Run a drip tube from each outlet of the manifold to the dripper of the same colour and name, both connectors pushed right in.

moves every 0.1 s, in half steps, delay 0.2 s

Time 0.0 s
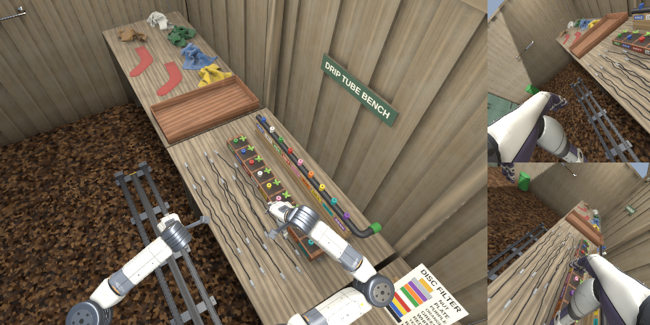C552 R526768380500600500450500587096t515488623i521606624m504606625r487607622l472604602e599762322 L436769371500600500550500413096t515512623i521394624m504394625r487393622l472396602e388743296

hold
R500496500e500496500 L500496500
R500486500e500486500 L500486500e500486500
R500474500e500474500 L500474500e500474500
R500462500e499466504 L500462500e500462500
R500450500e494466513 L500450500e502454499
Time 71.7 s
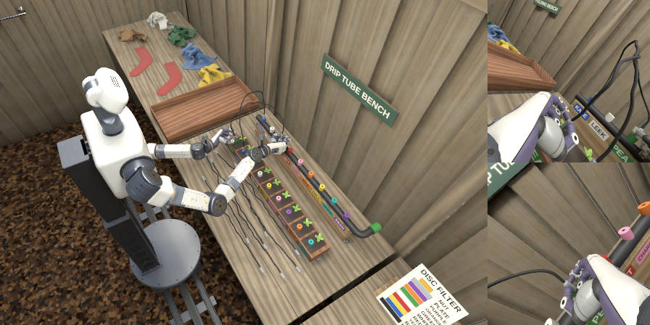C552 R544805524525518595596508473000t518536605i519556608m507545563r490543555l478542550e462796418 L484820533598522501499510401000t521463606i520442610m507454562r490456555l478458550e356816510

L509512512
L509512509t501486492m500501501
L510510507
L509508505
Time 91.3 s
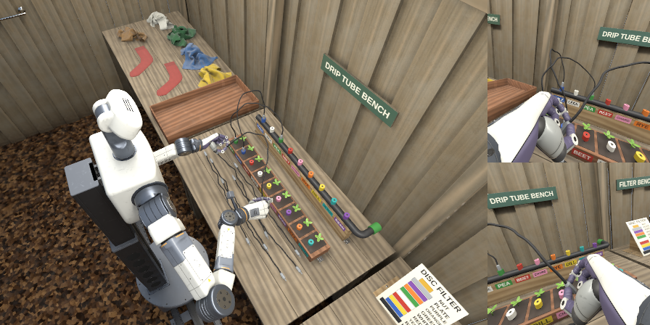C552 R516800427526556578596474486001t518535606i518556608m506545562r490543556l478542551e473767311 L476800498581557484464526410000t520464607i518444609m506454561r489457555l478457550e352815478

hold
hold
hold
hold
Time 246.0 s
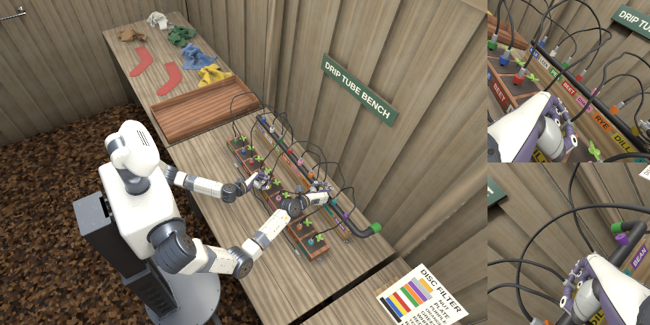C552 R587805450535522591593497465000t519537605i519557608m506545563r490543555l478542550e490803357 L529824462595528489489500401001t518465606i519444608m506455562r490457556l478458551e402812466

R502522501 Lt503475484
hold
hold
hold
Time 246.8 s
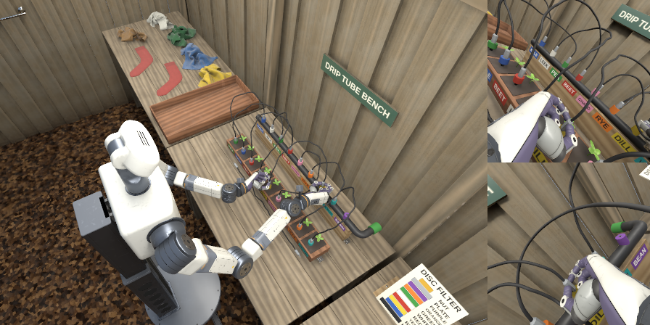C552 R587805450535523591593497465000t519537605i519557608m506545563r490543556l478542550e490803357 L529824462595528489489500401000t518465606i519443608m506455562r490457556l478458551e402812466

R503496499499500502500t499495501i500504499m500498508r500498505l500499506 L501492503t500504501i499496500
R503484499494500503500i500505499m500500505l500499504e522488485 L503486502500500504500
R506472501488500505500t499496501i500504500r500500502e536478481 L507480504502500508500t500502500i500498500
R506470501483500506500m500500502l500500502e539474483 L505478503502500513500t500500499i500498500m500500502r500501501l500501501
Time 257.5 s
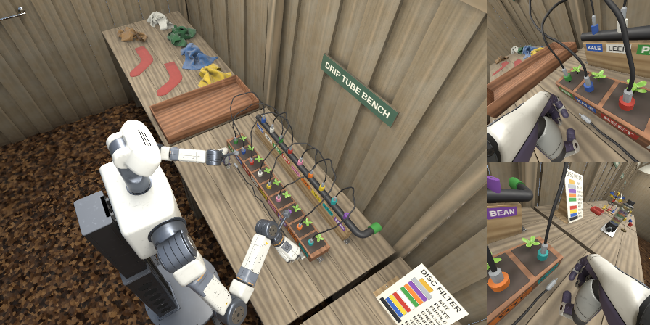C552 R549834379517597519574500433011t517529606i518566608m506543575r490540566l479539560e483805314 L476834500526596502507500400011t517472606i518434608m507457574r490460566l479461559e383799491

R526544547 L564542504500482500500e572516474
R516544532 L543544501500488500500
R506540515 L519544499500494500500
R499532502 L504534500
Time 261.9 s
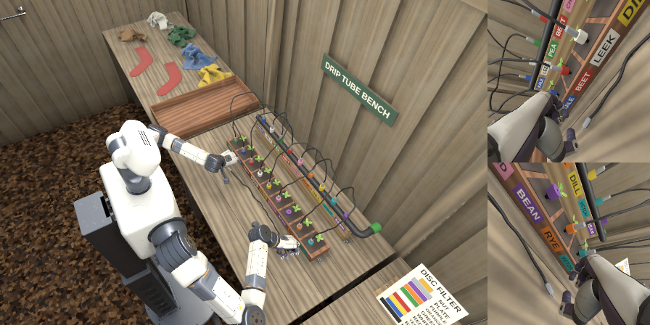C552 R545837376525588460589495544011t517529606i518566608m506543575r490540566l479539560e498787301 L474837500478588541416505446011t517472606i518434608m507457574r490460566l479461559e389784505

R497538501500522500500 L502538497500488500500
R496536500500514500500 L501534498500492500500
R498530499 L500526500
R497524501500502500500 L501518498
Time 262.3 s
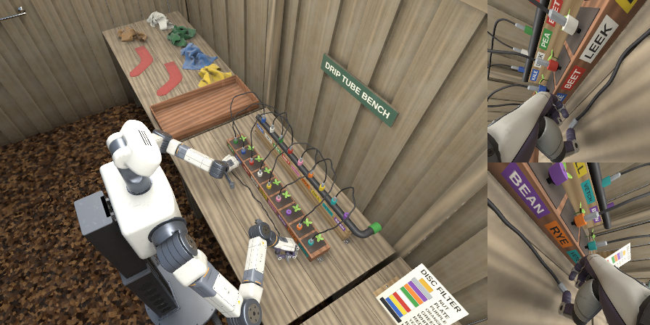C552 R544845376517588456596495528011t517529606i518566608m506543575r490540566l479539560e496794308 L475846499474588539423505437011t517472606i518434608m507457574r490460566l479461559e393790500

R500514500 L500510500
hold
hold
Rt501505500i500495500 L500502500t500496500i500505500
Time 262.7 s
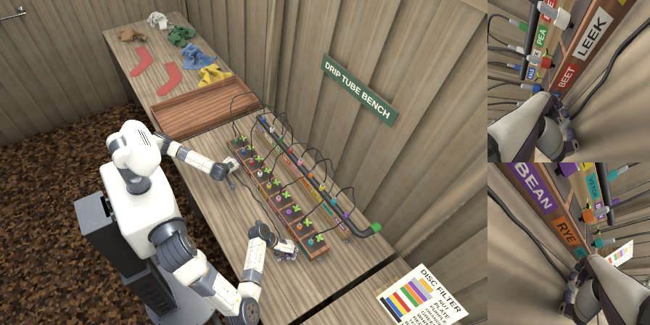C552 R544849376517588456596495526011t516529606i518566608m506543575r490540566l479539560e494796310 L475849499473588539423505436011t517472606i518434608m507457574r490460566l479461559e394791499

R502502497 L499502502
Ri500495500 Li500505500
R501502498i501495500 L502502501t501498500i501505500
Ri501495500 Lt500498500i500505500
Rt501501500i501495500 L500502500t500498500i500505500
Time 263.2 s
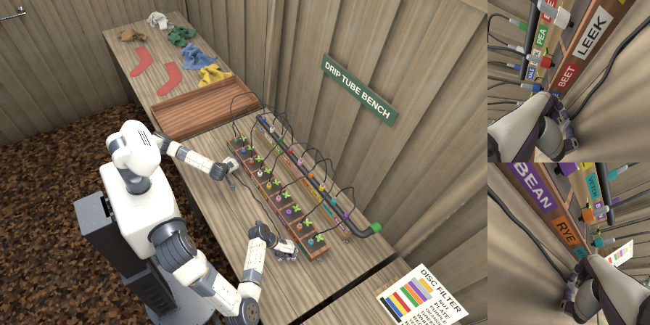C552 R544849376517588456596495526005t517533606i518562608m506543574r490540566l479539560e494796310 L474849499473588539423505436005t517468606i518439608m507457574r490460566l479461559e393791499

Rt501498500i500499500 Lt500501500i500501500
Rt501509495i501491494m500500498r500500498l500500499 Lt501491495i502510494m500500498r500500498l500500499
Rt503520488i504482487m500500497r500500497l500500497 Lt503480488i504519486m500500497r500500497l500500497
Rt504526483i506477482m500500497l501500497 Lt504473482i506523481m500500497
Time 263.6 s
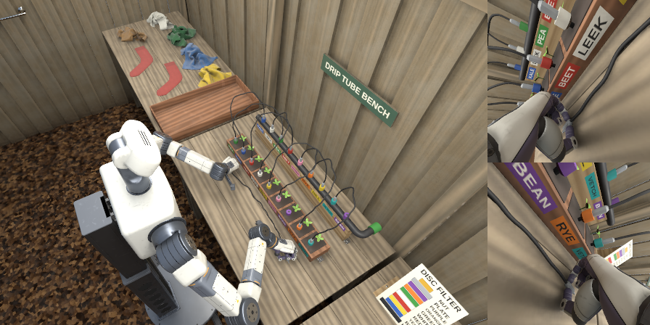C552 R544849376517588456596495526003t518533606i519558608m506543574r490540566l479539560e494796310 L475849499474588539423505436003t517467606i518442608m507457574r490460566l479461559e393791499

R501498498m500500497r500500497 L500498500t504474482m500500497r500500497l501499497
R500478500t503522486i505478485m500500497r500500497l501501498 L498480496t504473481i506526480m500500497r500500497
R501454503502500501500t502518491i504482489m500500497l501500498e514484492 L497454494499500497500t504474482i506525481m500500497l501499498
R502428501513496501500t501513493i503485491m500500497r500500497l500500498e516472472 L500428484494502490500t503478485i505522485m500500497r500500497l500500498
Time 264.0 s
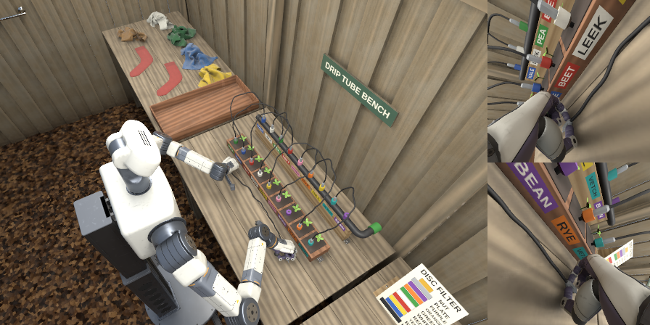C552 R544849376517588456596495526000t518536604i519557607m506543571r490540563l479539557e494796310 L474849499473588539423505436001t518466606i519443608m507457571r490460563l479461556e393791499

R503412495527494501500t501511495i503487493m500500497l500500498e512460447 L508412474486504480500t501482488i504518488m500500497l500500498
R503408486540490502500t501511494m500500497r500500497l500500498 L518406464478506467500t500486491i503513491m500500497r500499497l500500498
R506412485552488502500t501513493i503486491m500500497r500501497l500501498 L526410457469508457500t500485491i503515490m500500497r500499497l500499498
R503424490558490503500m500500497l500501498 L527424456466506451500t501482489i504518488m500500497l500499498e462478515
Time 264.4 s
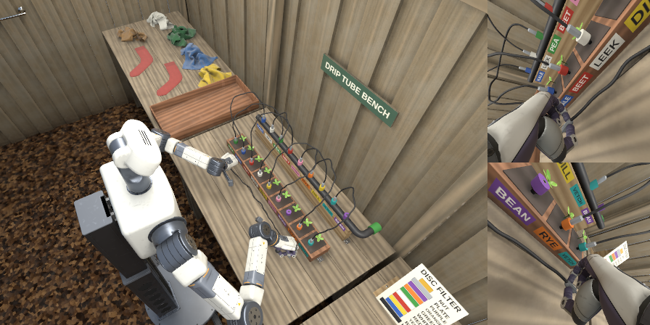C552 R544836376517592465596493528000t518536605i518557608m506543567r490540560l479540554e497791304 L475836496480592535423507437000t519465606i518444608m507457567r490460559l479460553e391788502

R499436497561494502500t502516491i504484489m500501498 L526436455467502449500t501479486i504520485m500499498r500499498
R496448502560496499500t502515491r499501499l500501499 L525448452469500450500t502477484i505522483l500499499
R496454507560498499500m500502499l500501499 L526454450469498450500t502481487i504519486m500499499r500499499
R494458510560502499500t501512494i503487492r500501499 L526456450468494447500t501485491i503515490m500499498r500499499l500499499
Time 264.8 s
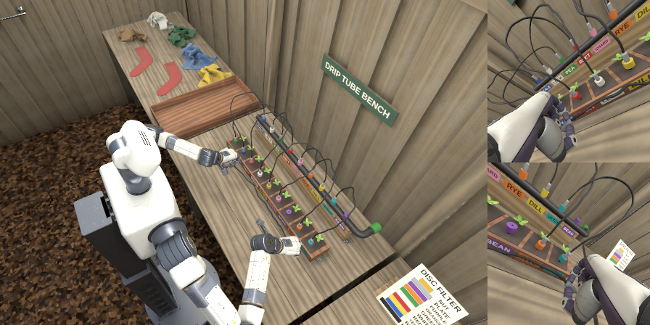C552 R545820376517598504594483529000t518536605i519557608m506544563r490541557l479541552e493777285 L482820486514598514425519437000t518465606i519444608m507456563r490459557l478459551e383784505

R489460515560508499500t501511494r500501499 L525460448468490447500t501488493i503513492
R485462522560510499500t501513493i503486491r500502499e449516480 L527462444469488450500t501487492i503514491m500499500r500499499e485544457
R482464527559514501500t502516491i504484489e438548495 L530464443468486452500m500500501e497554445
R481466533556518502500t501512494i503487492e428578517 L531466446467482454500l500500501e503562430
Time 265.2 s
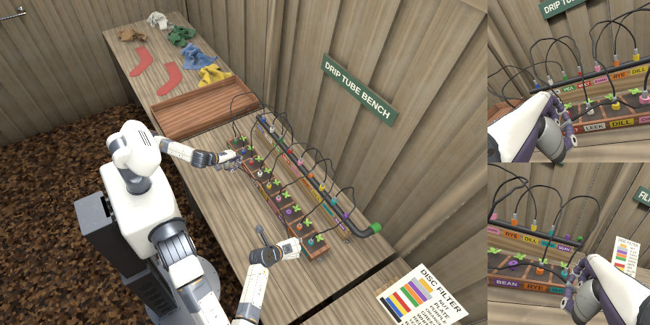C552 R543810379518588544594472518001t518536605i518557608m506545562r490542556l478542551e486770274 L489810475548587494437530428001t518465606i518444608m507455561r490458555l478458550e377788500

R480470535553520504500t501513493i503486491e422598536 L527470449466480458500r499500500e507568419
R479474534544520507500t501511494i503487492e428592546 L523474455471480465500e513560420
R482480529535518508500 L519480467478482474500t501488494i503513492
R489488519520510505500 L513490482487488486500
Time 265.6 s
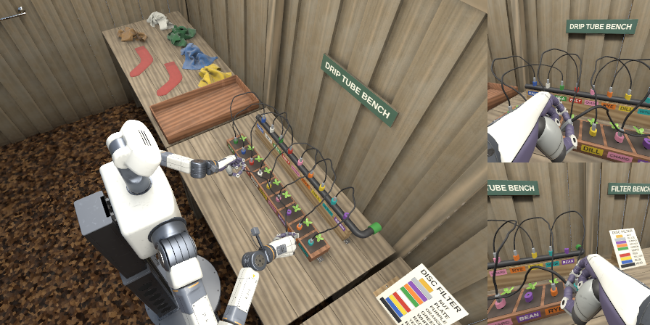C552 R540802387524564573595471495001t517536605i518557608m506545562r490543556l478542551e472784277 L496802463575564483456529415001t518465606i518444608m507455562r490457555l478458550e377800487

L506498494494496494500
R501500503
R502500501500500500500
R500500500
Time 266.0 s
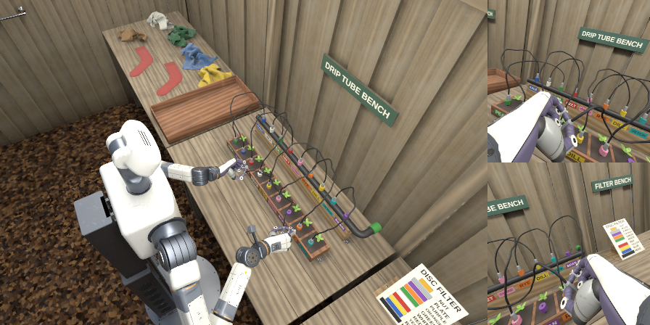C552 R537799391528553580596476483001t517535605i518557608m506545562r490543556l478542551e464794283 L499799458584553484467524409001t518465606i518444608m507455562r489457555l477458551e379807477

hold
hold
hold
B500492500
B500478500
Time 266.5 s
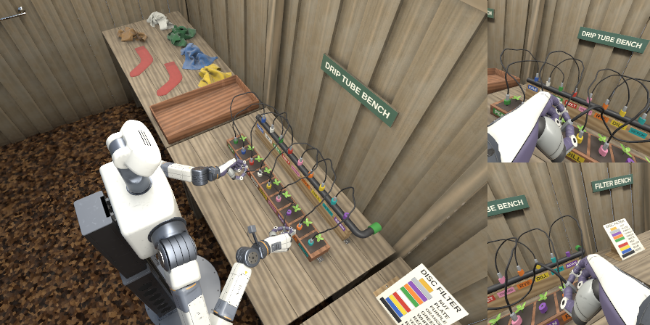C552 R537799391528553580595476483001t517535605i518557608m506545562r490543556l478542551e464794283 L499799458583553484467524409001t518465606i518444608m507455562r489457555l477458551e379807477

B501461501
B501449501
B500445501
B500449501
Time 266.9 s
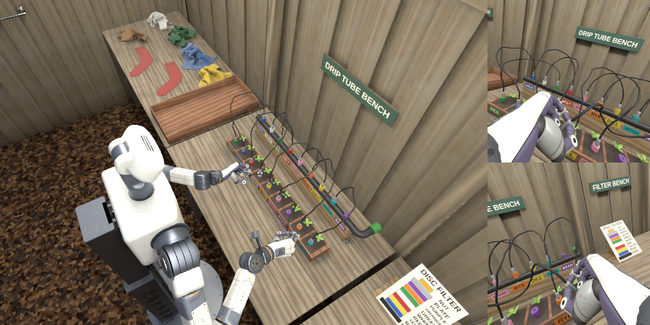C552 R542799383528553580595476483001t517535605i518557608m506545562r490543556l478542551e468794277 L503799450584552483467524409001t518465606i518444608m507455562r489457555l477458551e383807471

B500459501
B500475501
hold
hold
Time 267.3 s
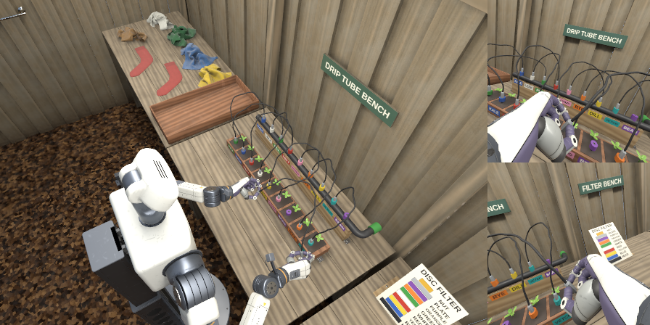C552 R553799364527552581596476483001t517535605i518557608m506545562r490543556l478542551e479794258 L514799431583553484467524409001t518465606i518444608m507455562r489457555l477458551e393807452

hold
hold
hold
hold
